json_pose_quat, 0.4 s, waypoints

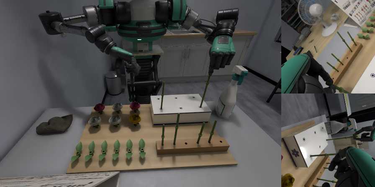R 448 -104 1023, 53 11 -84, -20 98 1, 15, tips 17 26 106, 18 67 107, 7 44 74, -10 40 66, -22 39 60. L 499 226 1051, 5 -2 -100, -89 46 -5, 0, tips 16 -38 124, 16 -55 125, 7 -46 63, -10 -43 56, -22 -42 51. Base. Camera 961 -97 1272, -84 6 -54, 9 100 -3
{"right": {"position": [0.448, -0.104, 1.023], "rotation": [0.280, -0.095, 0.955, 0.032], "gripper": 0.015, "thumb": [0.017, 0.026, 0.106], "index": [0.018, 0.067, 0.107], "middle": [0.007, 0.044, 0.074], "ring": [-0.010, 0.040, 0.066], "little": [-0.022, 0.039, 0.060]}, "left": {"position": [0.499, 0.226, 1.051], "rotation": [0.015, -0.518, 0.855, -0.022], "gripper": 0.000, "thumb": [0.016, -0.038, 0.124], "index": [0.016, -0.055, 0.125], "middle": [0.007, -0.046, 0.063], "ring": [-0.010, -0.043, 0.056], "little": [-0.022, -0.042, 0.051]}, "base": [0.000, 0.000, 0.000]}

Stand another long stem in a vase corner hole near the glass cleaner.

{"right": {"position": [0.448, -0.104, 1.022], "thumb": [0.017, 0.025, 0.106], "index": [0.018, 0.068, 0.107], "ring": [-0.010, 0.040, 0.065], "little": [-0.021, 0.039, 0.060]}, "left": {"position": [0.499, 0.225, 1.017], "thumb": [0.016, -0.039, 0.123], "index": [0.016, -0.054, 0.125], "middle": [0.007, -0.045, 0.063], "ring": [-0.011, -0.043, 0.056], "little": [-0.021, -0.040, 0.053]}}
